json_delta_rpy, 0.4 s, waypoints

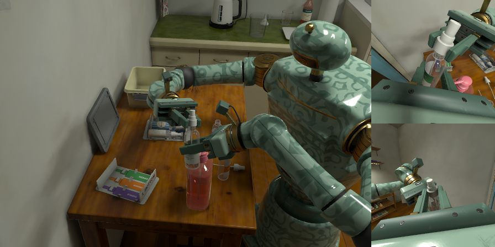R 578 22 1123, 0 98 19, 98 -4 21, 24. L 590 39 1059, 62 -62 -48, -78 -57 -26, 36. Base. Camera 884 604 1618, -36 -71 -60, -90 44 1

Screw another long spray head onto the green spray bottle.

{"right": {"position": {"x": 1.6, "y": 1.9, "z": -5.3}, "rotation": {"roll": -3.5, "pitch": 4.1, "yaw": 5.3}, "grip": 0.19}, "left": {"position": {"x": -1.0, "y": -1.3, "z": 0.5}, "rotation": {"roll": 0.6, "pitch": 1.1, "yaw": -4.8}, "grip": 0.29}, "base": {"forward": 0.0, "left": -0.1, "turn_left": 0.0}}
